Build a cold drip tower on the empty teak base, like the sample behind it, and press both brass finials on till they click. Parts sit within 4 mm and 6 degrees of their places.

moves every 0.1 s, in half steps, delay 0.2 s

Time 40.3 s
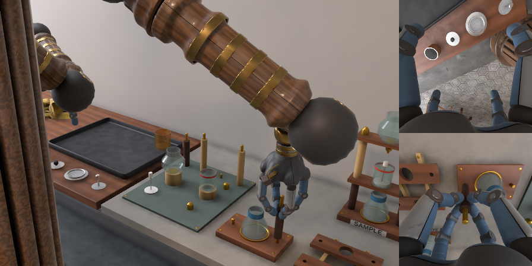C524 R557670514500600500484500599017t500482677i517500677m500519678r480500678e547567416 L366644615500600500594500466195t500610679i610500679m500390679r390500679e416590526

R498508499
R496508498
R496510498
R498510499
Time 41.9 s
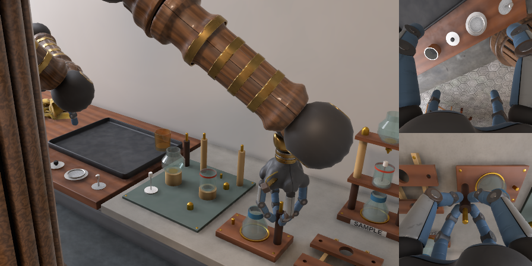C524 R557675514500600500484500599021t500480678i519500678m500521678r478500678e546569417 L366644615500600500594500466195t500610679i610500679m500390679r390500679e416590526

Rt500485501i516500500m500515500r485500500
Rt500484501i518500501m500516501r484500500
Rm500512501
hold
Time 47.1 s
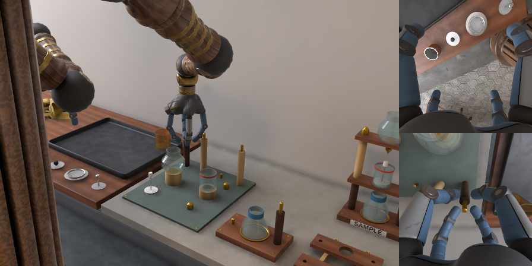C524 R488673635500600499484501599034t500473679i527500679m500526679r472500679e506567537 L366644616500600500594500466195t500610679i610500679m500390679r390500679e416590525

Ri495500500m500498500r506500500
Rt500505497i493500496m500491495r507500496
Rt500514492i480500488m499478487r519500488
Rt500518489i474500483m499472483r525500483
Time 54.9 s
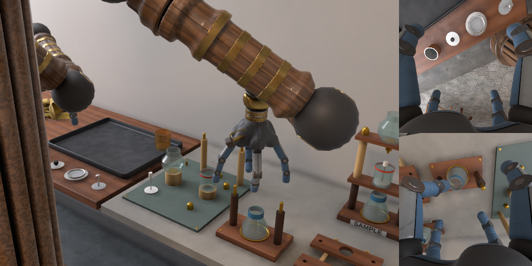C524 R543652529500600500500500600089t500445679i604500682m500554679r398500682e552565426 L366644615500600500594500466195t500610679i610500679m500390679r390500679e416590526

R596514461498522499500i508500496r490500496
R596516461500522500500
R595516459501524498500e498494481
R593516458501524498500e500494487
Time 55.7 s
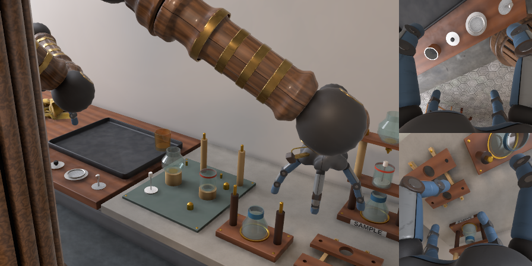C524 R583659513499600500533500594089t500445679i614500677m500554679r386500677e551562417 L366644615500600500594500466195t500610679i610500679m500390679r390500679e416590526

R569564471501520498500e494524526
R552578478499520497500e492532536
R529582485499518497500e488536539
R512574493500516496500e487534536
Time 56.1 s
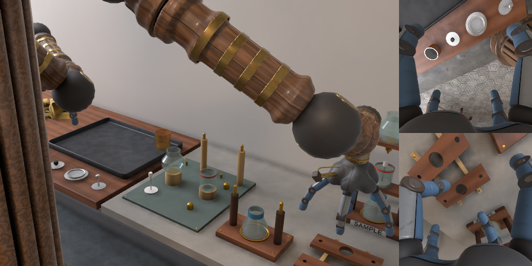C524 R602674505499600500550501587089t500445679i614500677m500554679r385500677e550567422 L366644615500600500594500466195t500610679i610500679m500390679r390500679e416590526

R504556497500512496500
R497540501501508498500
R496520500
hold
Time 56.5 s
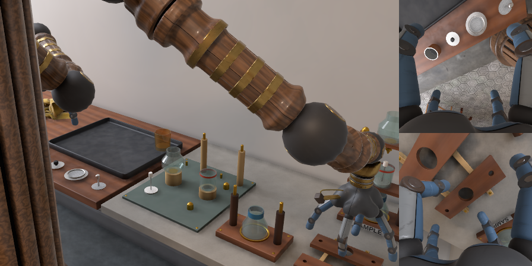C524 R604688504499600500558501582089t500445679i614500677m500554679r385500677e547573428 L366644615500600500594500466195t500610679i610500679m500390679r390500679e416590526

hold
hold
hold
R497514501t500505500i491500502m500495500r509500502
R497528501t500510500i485500502m500489500r515500502
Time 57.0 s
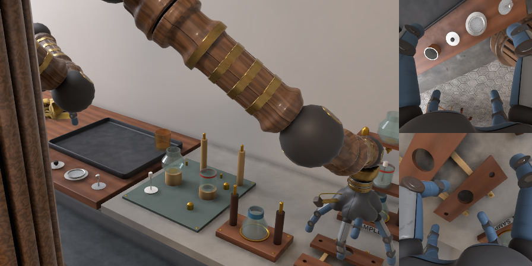C524 R604689504500600500558500581089t500445679i614500677m500554679r385500677e547574428 L366644615500600500594500466195t500610679i610500679m500390679r390500679e416590526

R496530500499500497500t500512500i484500502m500487500r515500502
R496524500t500512500i486500501m500487500r513500500
R496514498t500512500i500500501m500487500r500500501
Rt500501499i494500502m500497498r506500502
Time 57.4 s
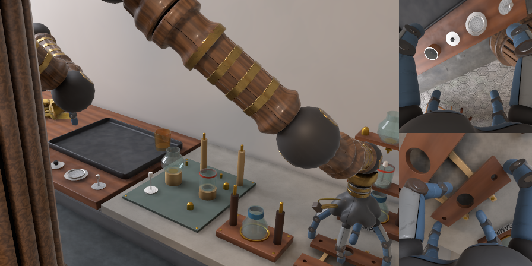C524 R604694504500600500558500582068t500456679i603500678m500544679r397500678e545577431 L366644615500600500594500466195t500610679i610500679m500390679r390500679e416590526

Rt500505497i482500504m500491495r517500505
Rt500511493i467500504m500482490r532500504
Rt500516492i461500503m500476488r539500504
Ri461500503m500478489
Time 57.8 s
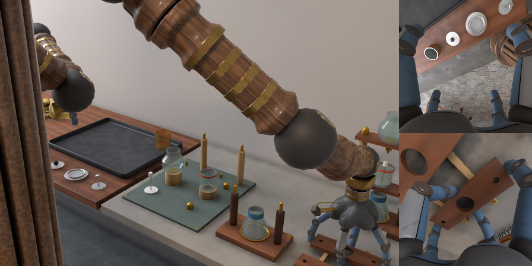C524 R604696504501600500558500582054t500462677i601500678m500535677r397500679e545577432 L366644615500600500594500466195t500610679i610500679m500390679r390500679e416590526

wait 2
R496480498i461501503
R496462498
R498440499e514474480
R495422502e518468475
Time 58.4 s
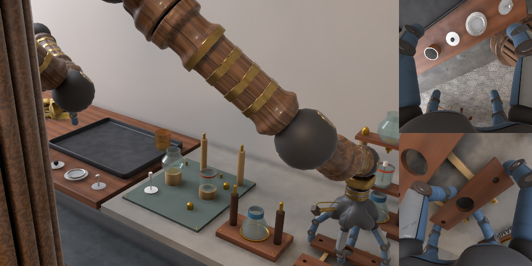C524 R604695504501600500558500582052t500463677i601500678m500535677r398500679e545577431 L366644615500600500594500466195t500610679i610500679m500390679r390500679e416590526

R486408502e515466467
R472402507e514466467
R456404512e509470471
R440414518e505478476
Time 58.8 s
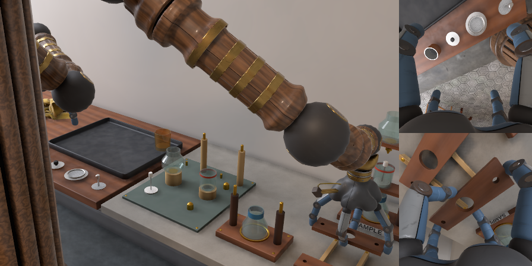C524 R603679505501600500558499581052t500463677i601500678m500535677r398500679e548570423 L366644615500600500594500466195t500610679i610500679m500390679r390500679e416590526

R422432525e501490485
R409450528e497500492
R403464531e496508500
R399476531501500503500e493514506
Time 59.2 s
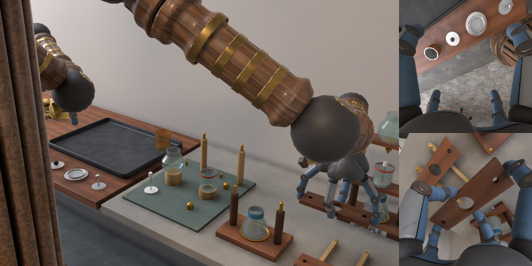C524 R588659510502600500558499581052t500463677i601500678m500535677r398500679e548565415 L366644615500600500594500466195t500610679i610500679m500390679r390500679e416590526

R398482533t500513494i462500503m500479490e492518512
R398484533e493520519
R396488532e493524523
R399492531e493526528
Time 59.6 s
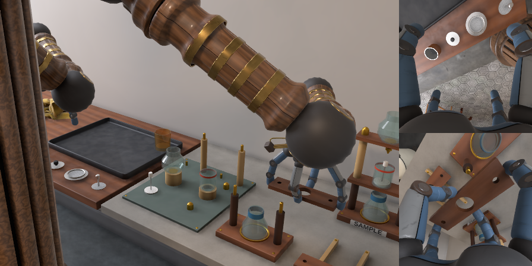C524 R566654517501600500558499581052t500463677i601500678m500535677r398500679e546569416 L366644615500600500594500466195t500610679i610500679m500390679r390500679e416590526

R411500529e491526529
R430510522m500480490r537501503e492524527
R455520512
R478524505
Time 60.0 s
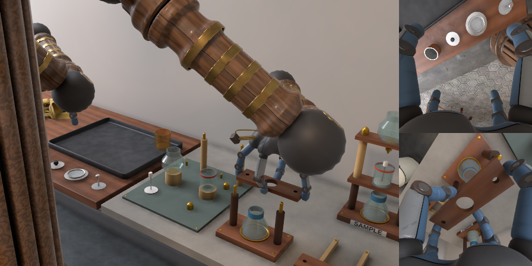C524 R548653523501600500558499581052t500463677i601500678m500535677r398500679e544573419 L366644615500600500594500466195t500610679i610500679m500390679r390500679e416590526

R493514501
hold
hold
hold
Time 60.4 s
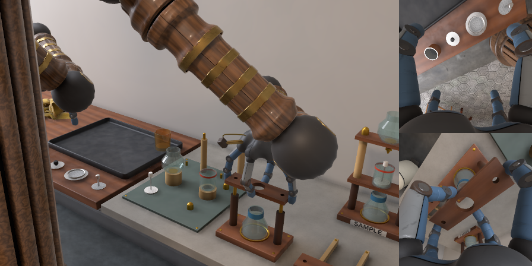C524 R542658525501600500558500581052t500463677i601499678m500535677r398500679e543576421 L366644615500600500594500466195t500610679i610500679m500390679r390500679e416590526

R496500498
R496506498
R496508498500498500500
R496508498
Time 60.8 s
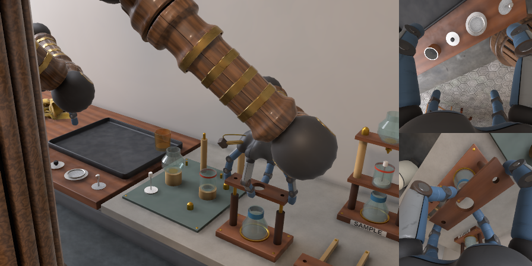C524 R542658525500600500558500581052t500463677i601499678m500535677r398500679e543576421 L366644615500600500594500466195t500610679i610500679m500390679r390500679e416590526

R498508499500500500500
R498510499t500512495i463501503m500480491r536500504
R496508498
R496508498
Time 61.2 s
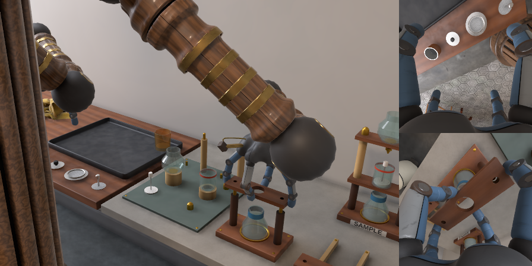C524 R542661525500600500558500582052t500463677i601500678m500535677r398500679e542577422 L366644615500600500594500466195t500610679i610500679m500390679r390500679e416590526

R498508499
R498508499
R496510498
R496510498
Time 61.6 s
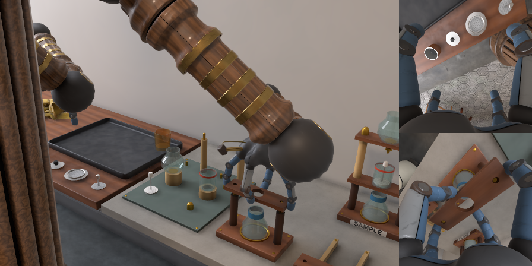C524 R542664525500600500558500582052t500463677i601500678m500535677r398500679e541578422 L366644615500600500594500466195t500610679i610500679m500390679r390500679e416590526

R498508499
R498508499
R496508498
R498508499
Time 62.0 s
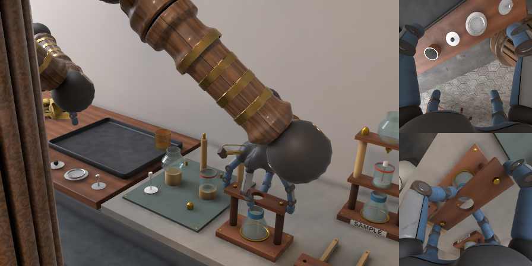C524 R542666525500600500558500582052t500463677i601500678m500535677r398500679e541579422 L366644615500600500594500466195t500610679i610500679m500390679r390500679e416590526

R498508499
R498508499
R496506498
hold
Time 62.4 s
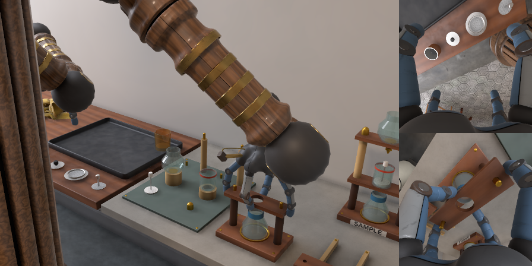C524 R542669525500600500558500582052t500463677i601500678m500535677r398500679e540580422 L366644615500600500594500466195t500610679i610500679m500390679r390500679e416590526

R496500498
hold
Rt500502499i481501504m500491496r518500504
Rt500489500i512500496m500505499r488500496
Rt500491499
Rt500492499i512500496m500505499r488501496
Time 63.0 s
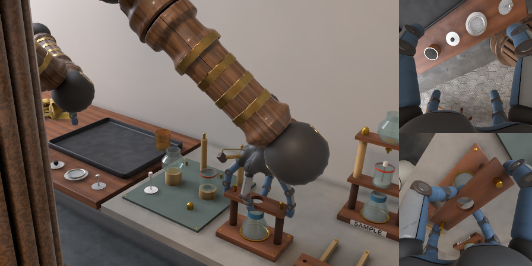C524 R542669525501600500558500582053t500462677i601500678m500535677r398499679e540580423 L366644615500600500594500466195t500610679i610500679m500390679r390500679e416590526

Rt500496500i512500495m500506500r488501495
Rt500498502i508500497m500509502
Rt500498502m500510503r494500498
Rt500499502r496500499
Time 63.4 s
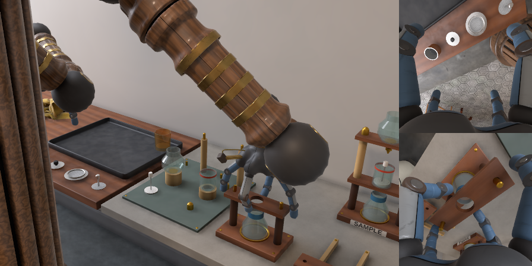C524 R542669525500600500558500582069t500452676i615500674m500541676r383500674e540580422 L366644615500600500594500466195t500610679i610500679m500390679r390500679e416590526

Rt500499501i502500500
Ri502500500r497500499
Ri502500500r497500499
Ri503500499
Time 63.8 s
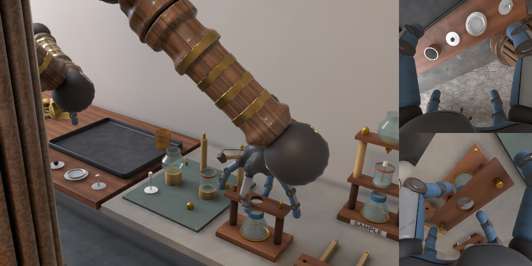C524 R542669525500600500558500582079t500451679i621500672m500549678r377500671e540580422 L366644615500600500594500466195t500610679i610500679m500390679r390500679e416590526

Ri504500499
Rt500496500i489500505m500504500r512500506
R496480503i478500507r523500508
R493456506500498500500i474500506r526500507
R483446523500492500500i481500503r519500503
R467446546500486500500i485500501r514500501
R455458567500480500500i486500500r513500500
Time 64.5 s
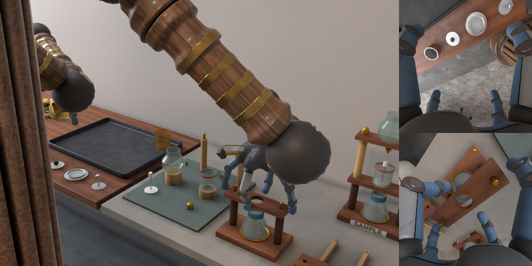C524 R541665526500600500557500582086t500447679i604500678m500553678r395500678e541579423 L366644615500600500594500466195t500610679i610500679m500390679r390500679e416590526

R450470578500474500500i487500500r513500500e526492590
R445482582500472500500i487500500r512500500e522492597
R445488582500472500500i487500500r513500500
R443492582500470500500i487500500r513500500
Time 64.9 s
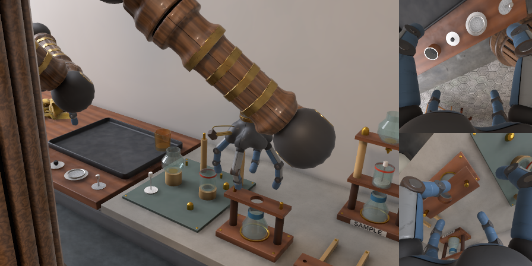C524 R533655540500600500544500590087t500447679i586500678m500553678r412500679e546577437 L366644615500600500594500466195t500610679i610500679m500390679r390500679e416590526

R443492582503468499500i487500500r512500500
R443498582503470499500i488500500r512500500
R443504582502470501500i488500500r512500500
R447520579502470501500i488500500r512500500e488494596
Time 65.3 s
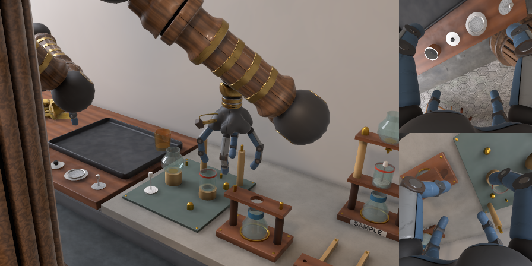C524 R521654559500600499522501598087t500447679i572500678m500553678r427500679e548576458 L366644616500600500594500466195t500610679i610500679m500390679r390500679e416590526

R453538571503472499500i489500500r512500500e481496586
R465550550503474499500t500503500i497500500m500496500r503500500
R478558527502476501500t500499500m500500501
R491550509502480501500t500499500i498500500m500501500r504500500
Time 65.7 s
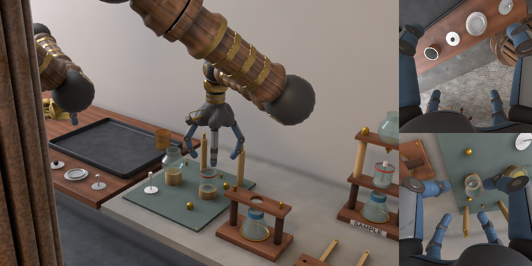C524 R509660578500600499497501600087t500447679i556500679m500553678r442500679e544576482 L366644616500600500594500466195t500610679i610500679m500390679r390500679e416590526

R497536501503486499500
R499520497
R497508496
R498500499
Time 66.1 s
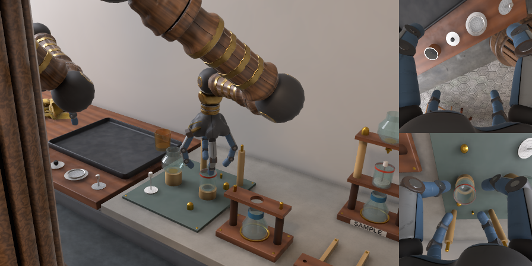C524 R507670581500600499484500599087t500446679i556500679m500553679r444500679e542577485 L366644615500600500594500466195t500610679i610500679m500390679r390500679e416590525

hold
Rt500501500r501500500
R496514498t500506500i494500500m500494500r506500500
R496536498t500512500i489500500m500489500r512500500
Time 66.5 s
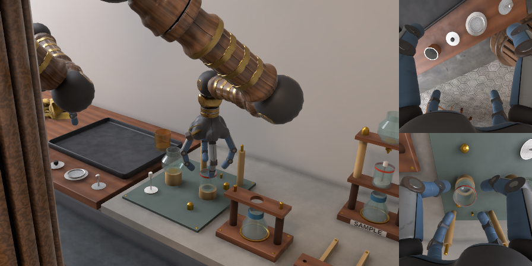C524 R507671581500600500484500599088t500446679i554500679m500554679r446500679e542578484 L366644615500600500594500466195t500610679i610500679m500390679r390500679e416590526

R496544498t500512500i489500500m500489500r512500500e486512511
R498540499t500512500i489500500m500489500r512500500e489508510
R499524497t500512500i489500500m500489500r512500500
R499508497t500511500i489500500m500489500r512500500
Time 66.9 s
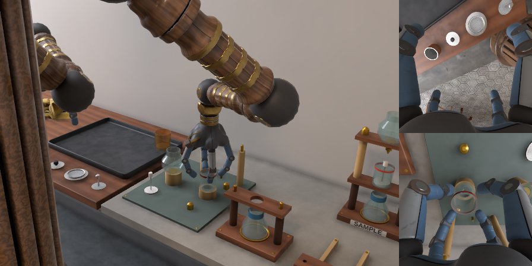C524 R507679581500600500484500599067t500458679i544500679m500544679r457500679e540580485 L366644615500600500594500466195t500610679i610500679m500390679r390500679e416590526

Rt500501500i498500500m500499500r501500500
Rt500505497i494500497m500494497r508499496
Rt500510493i486500492m499485492r516499491
Rt500514493i482500491m499481491r521499490
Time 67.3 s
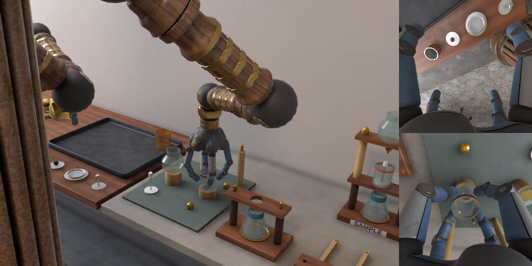C524 R507681580500600500484500599054t500464680i537500679m500538679r463501680e539581485 L366644615500600500594500466195t500610679i610500679m500390679r390500679e416590526

Rr519499491
Ri484501493
hold
R496486498
R496470498i485500493
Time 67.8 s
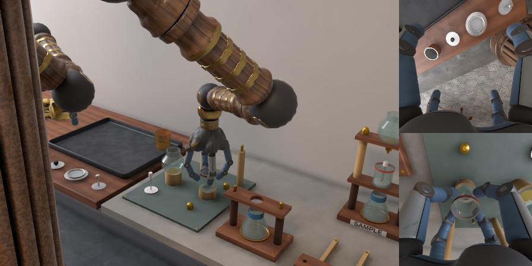C524 R507681580500600500484500599050t500466678i535500677m500536677r465500678e539581485 L366644615500600500594500466195t500610679i610500679m500390679r390500679e416590526

R499450497
R500434496
R508422484e529470490
R518414467
